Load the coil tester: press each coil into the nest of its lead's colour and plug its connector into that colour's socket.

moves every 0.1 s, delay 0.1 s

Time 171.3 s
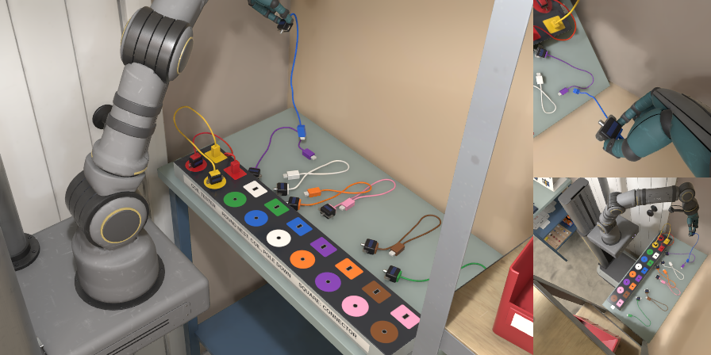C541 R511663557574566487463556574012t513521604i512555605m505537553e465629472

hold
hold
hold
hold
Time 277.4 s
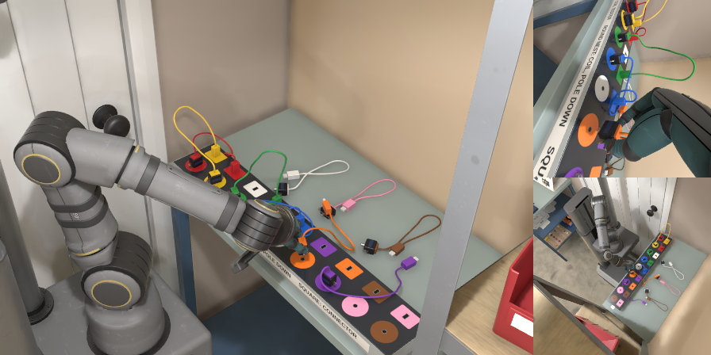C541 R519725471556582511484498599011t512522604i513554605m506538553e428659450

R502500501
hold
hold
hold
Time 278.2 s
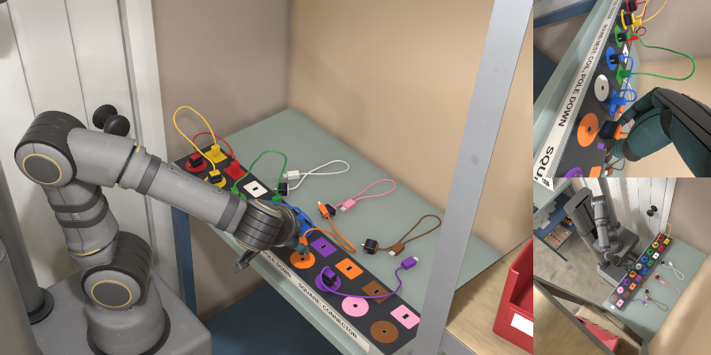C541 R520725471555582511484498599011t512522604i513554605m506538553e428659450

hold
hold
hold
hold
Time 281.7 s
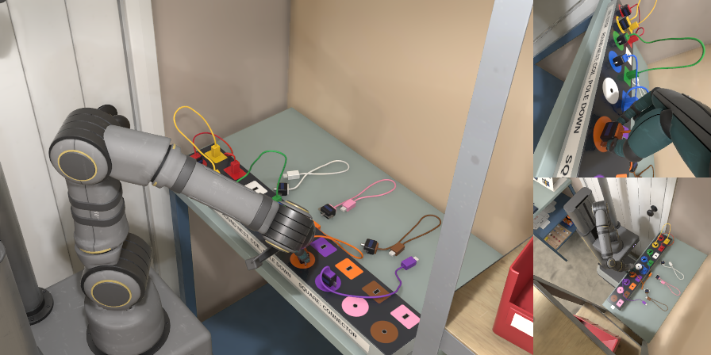C541 R520731470533594509484496599010t509523604i513554605m506538553e441657450

R501501500t500499500i500501500
R502500500t500499500i500502500
R502499500t501498500i501502500
Rt501497500i501502500
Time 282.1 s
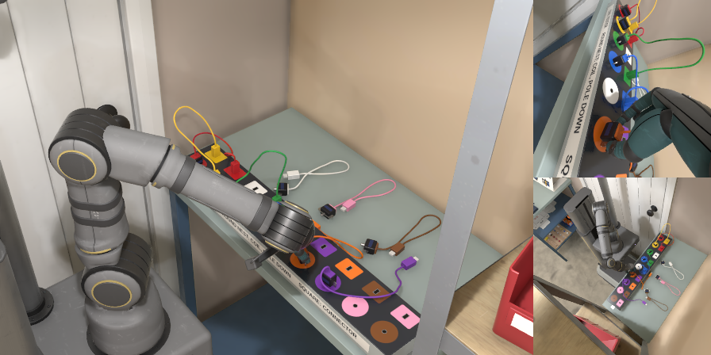C541 R520731470533594509484496599013t509521604i513557605m506538553e440657450

Rt502493500i500506500m500499503
Rt502495500i499507500m500500505
Rt502497500m500500505
Rt502500500i499501500m500500505
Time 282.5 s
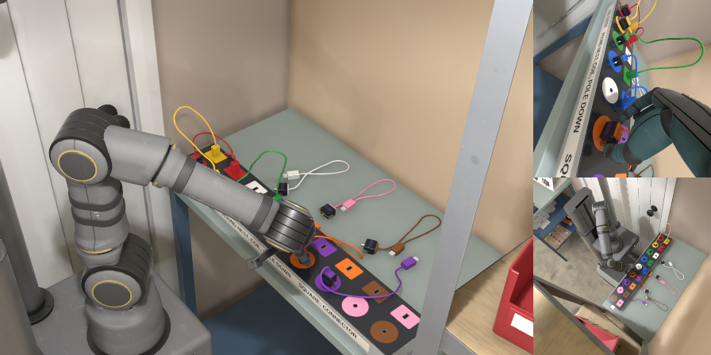C541 R520731470533594509484496599021t511516604i513563605m506537556e440657450

R499494501m500500504
R498483502i500498500m500499504
R498468507500500502500
R500455514499500506500
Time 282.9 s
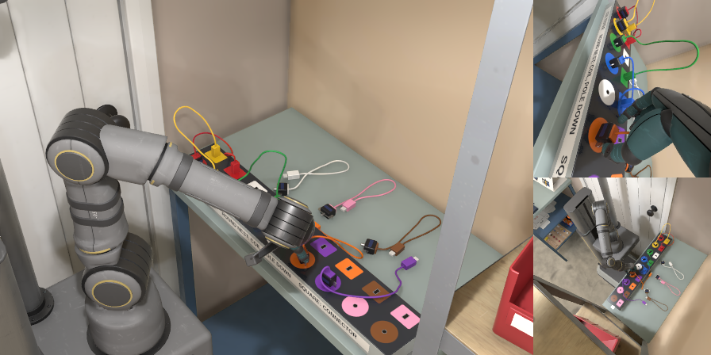C541 R520728471533594509484496599020t512516604i513563605m506537561e439657450

R503453523499501511500
R508460531498502516500
R512471537498502520500
R514479540498502522500
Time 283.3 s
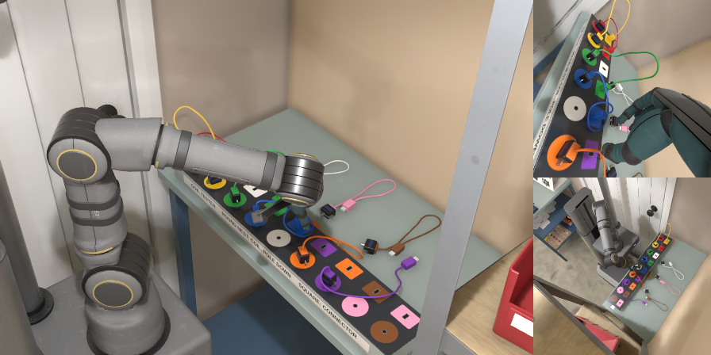C541 R520714478520598507486496599020t512516604i513562605m506536562e439657450

R515486541499502523500
R516491542499503523500
R516495543499503523500
R516498544498503522500
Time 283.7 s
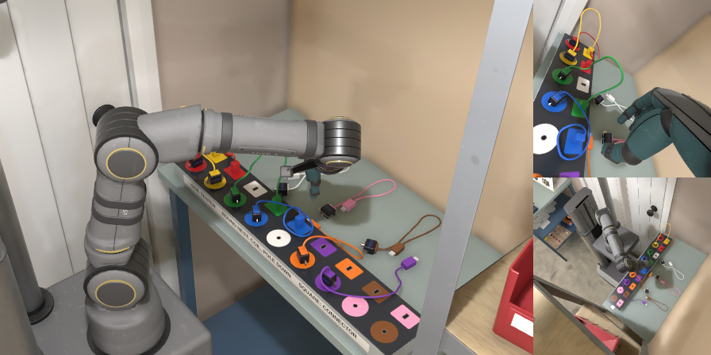C541 R524709492494600504490495599020t512516604i513562605m506536562e454658452

R516501544499503522500
R516504544499504522500
R515508543500505522500
R514512543500507522500
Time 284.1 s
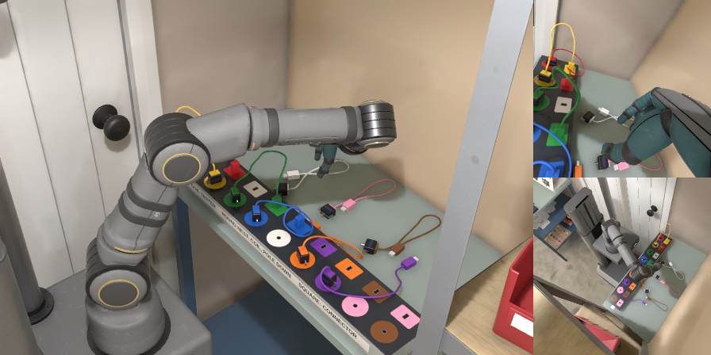C541 R529709507469595503495495600020t512516604i513562605m506536562e471664457

R513517541501508521500
R513522539502509521500
R512526536502508521500
R511530532501505522500
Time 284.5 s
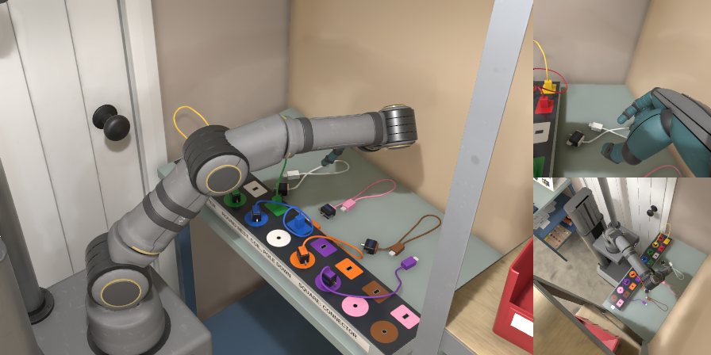C541 R532715520447585507505494600020t512516604i513562605m506536562e484673462

R510532528500501522500
R508534523499498522500
R502538513498497521500
R492542502498497520500
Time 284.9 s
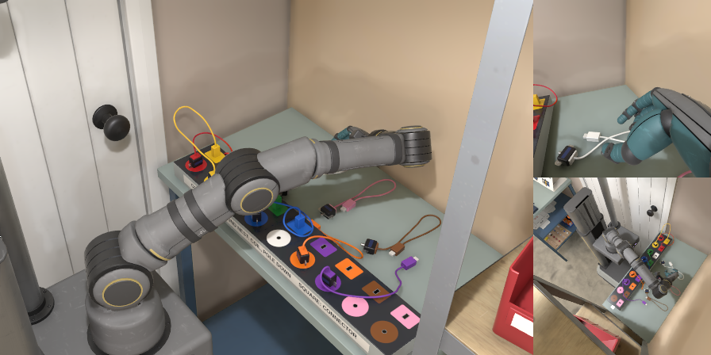C541 R535725529427568507507497600020t512516604i513562605m506536562e496689468

R485539492498497517500
R481529485498496512500
R483516485499496507500
R489507489499497503500
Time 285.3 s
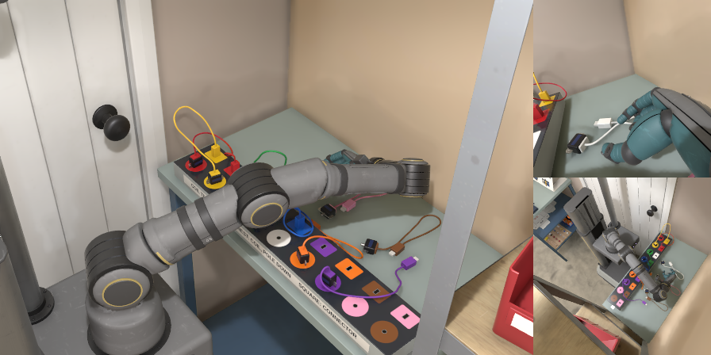C541 R530736527416554503503500600020t512516604i513562605m506536562e500697469

hold
hold
hold
hold
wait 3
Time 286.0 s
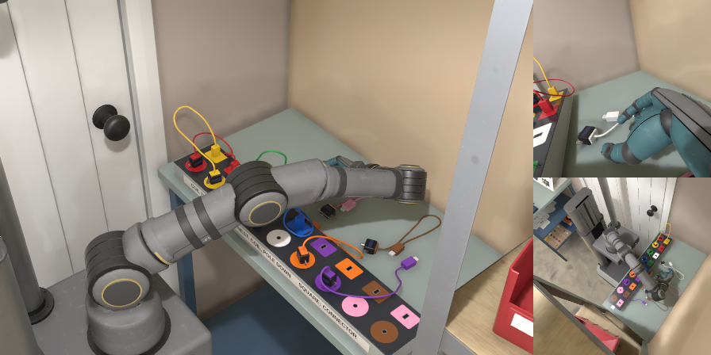C541 R528737525415553501502501600020t512516604i513562605m506536562e499695468

hold
R494500500t500501500i500498500
R488502501500500501500t501507499i501492499m500500499
R480504502t500502500i500497500m499500500
R474506502501500502500t500499500i500502500
R473508502501500502500t500497501m500500501
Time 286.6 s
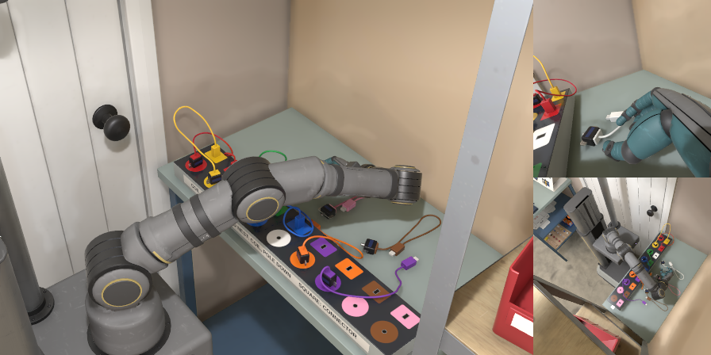C541 R525738525415552501502501600014t513520604i513557605m506536562e498692468

R476509502501500502500
R482510502
R488510501500500501500
R493509500
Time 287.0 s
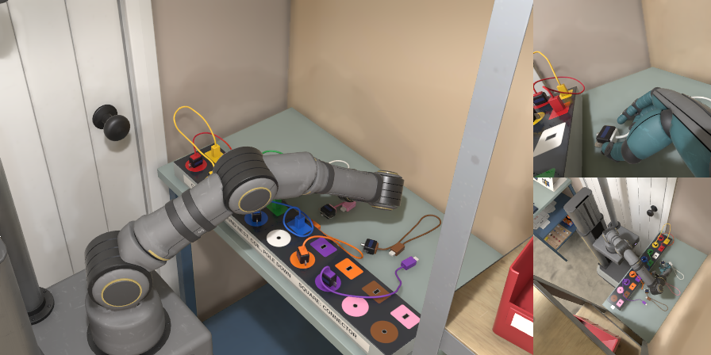C541 R516741526414550502502500600019t513517604i513562605m505536562e495687467

R497507500
hold
hold
hold
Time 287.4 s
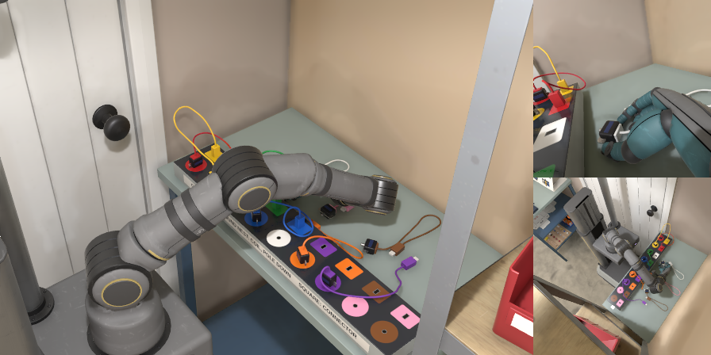C541 R515743526413550502502500600019t513517605i513562605m506536562e495687467

hold
Rt500506500i500496500
hold
Rt500506500i500496500
Rt500505500i500496500
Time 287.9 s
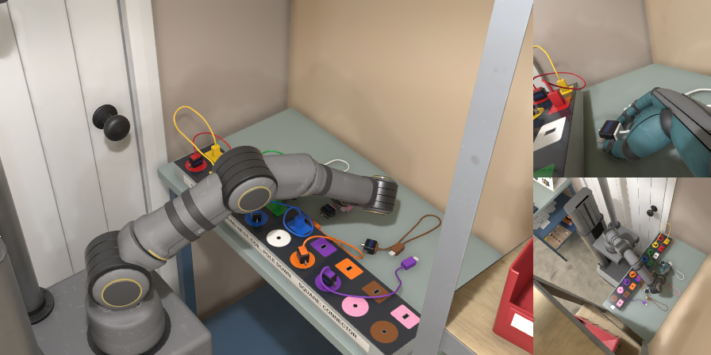C541 R515743526413550502502500600013t513521605i513559605m506536562e495687467

Rt500504500i500496500
Rt500503499
Rt501510498i501490498m500500498
Rt501515496i502485496m500500497
Rt501516495i502484495
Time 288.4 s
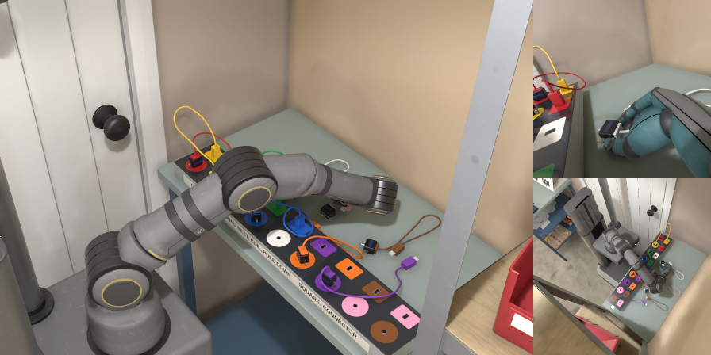C541 R515743526413550502502500600010t513524605i513557606m506536562e495687467

Rm500500497
Rm500500497
hold
Rm500500497
hold
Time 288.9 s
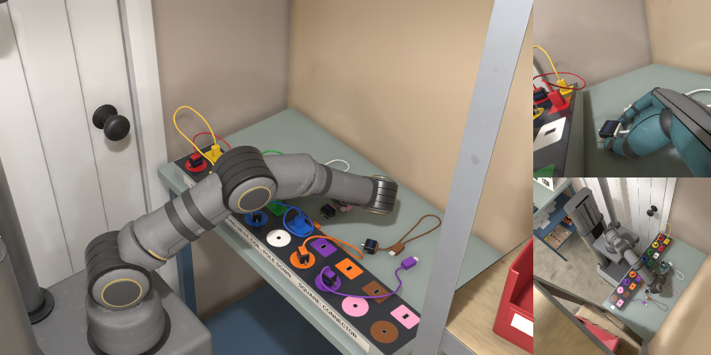C541 R515743526413550502502500600009t513524604i513556605m506536557e495687467

hold
R506492506500500499500m500500498
R512483512500500498500
R516469516501499494500
R516458516503498489500m500501498
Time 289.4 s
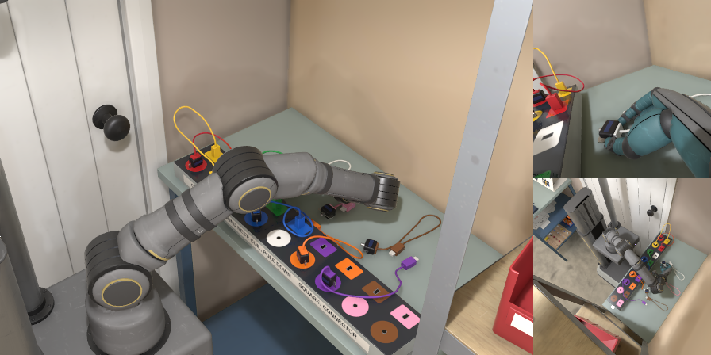C541 R516741528414551501502500600009t513524604i512556605m506537555e495687468

R510454510504496483500
R504455502504495480500
R499458495505495478500
R496460491505495478500
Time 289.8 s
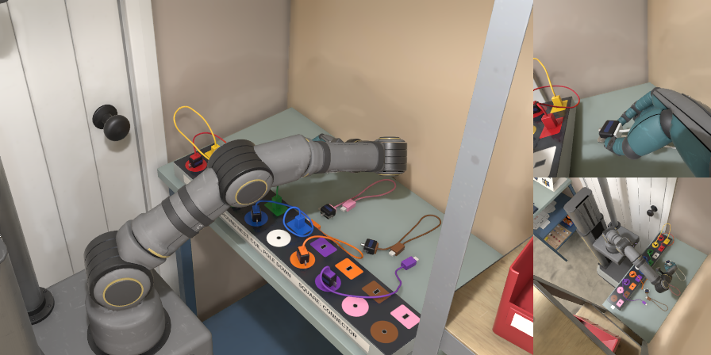C541 R520728532423564500497496600010t513524604i512556605m506537553e492684469

R497462487505495477500
R500465484505495477500
R504469479505495478500
R507475474505495478500
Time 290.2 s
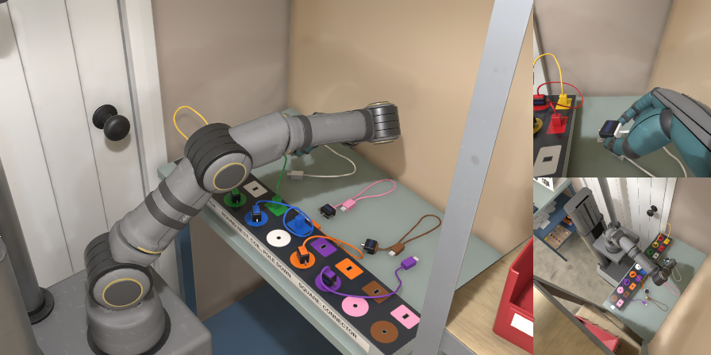C541 R520716528442582501490492599010t513524604i512556605m506538553e484674465

R507483469504495478500
R506489465504495477500
R503495463504495477500
R500498462505495477500
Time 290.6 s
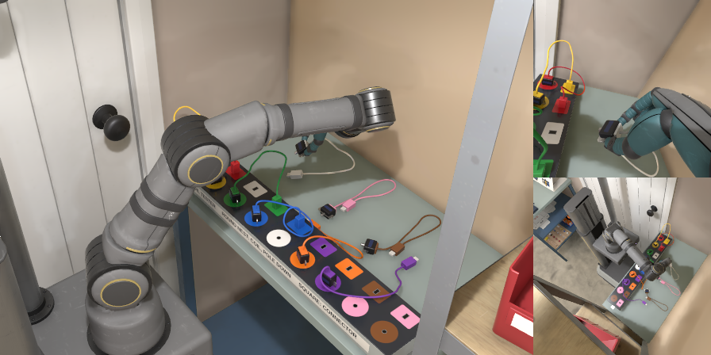C541 R523710519465594503483490598010t513524604i512556605m506538553e476667460

R496501462505495477500
R493502462504494478500
R489502463504494478500
R486502464504495478500
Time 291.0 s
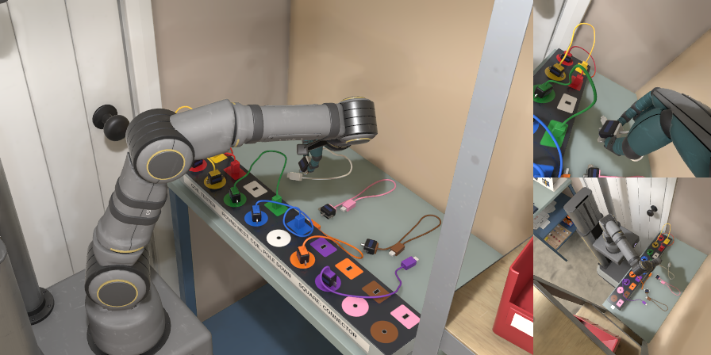C541 R523710506491599508474490596010t513524604i512556605m506538553e463660455

R483502465504495477500
R480502466504495477500
R478504468504495477500
R476508469505495478500
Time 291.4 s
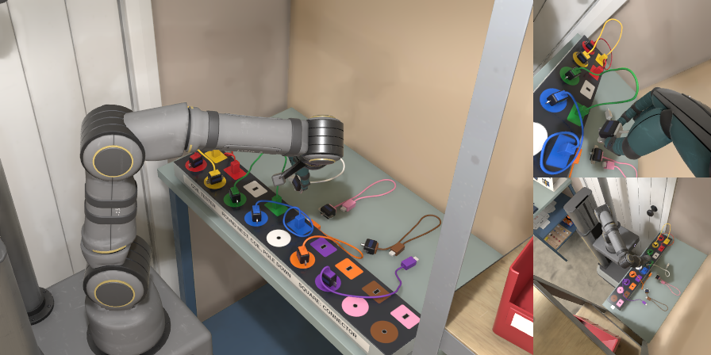C541 R519711495516598513466493594010t513524604i512556605m506538553e446657452

R476519473504495480500
R478530478503495482500
R484537485502497487500
R491537491501498492500
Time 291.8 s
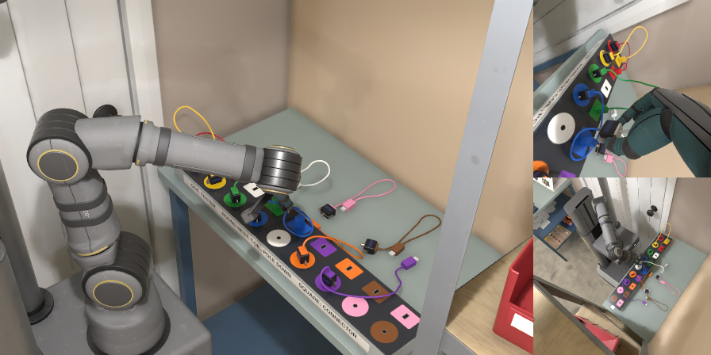C541 R511716485539590520460497592010t513524604i512556605m506538553e430658450

R496526496
hold
hold
hold
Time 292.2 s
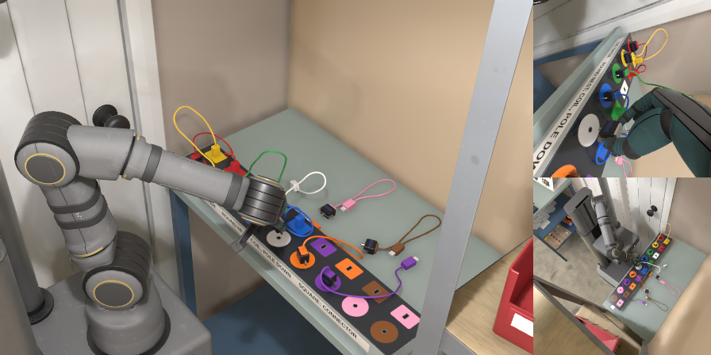C541 R509725483545587521458499591010t513524604i512556605m506538553e427659450

hold
hold
hold
R502500500
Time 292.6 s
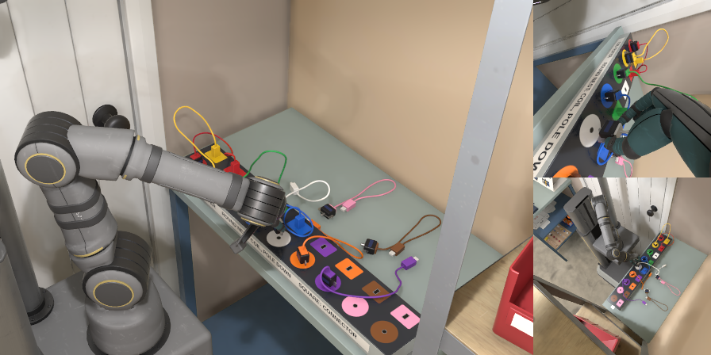C541 R509725483545587521458499591010t513524604i512556605m506538553e427659450

hold
hold
hold
R501500501
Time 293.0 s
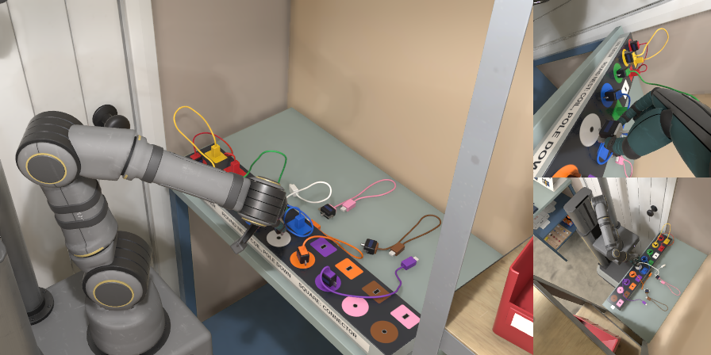C541 R509725483545587521458499591010t513524604i512556605m506538553e428659450

hold
hold
hold
hold
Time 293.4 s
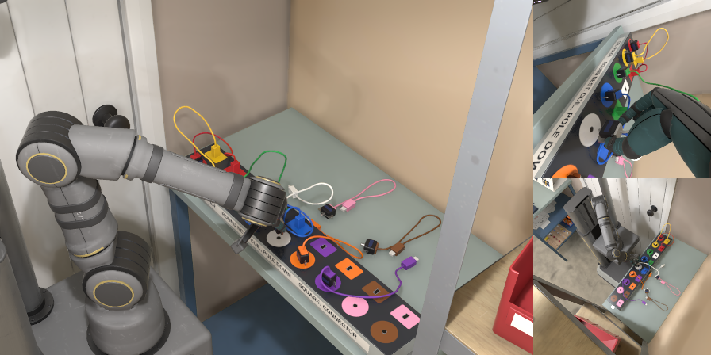C541 R509726483545587521458499591010t513524604i512556605m506538553e428659450

hold
hold
hold
hold
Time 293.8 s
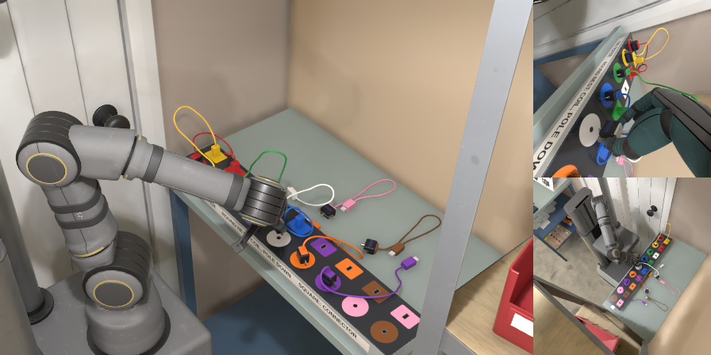C541 R509726483545587521458499591010t513524604i512556605m506538553e428659450

hold
hold
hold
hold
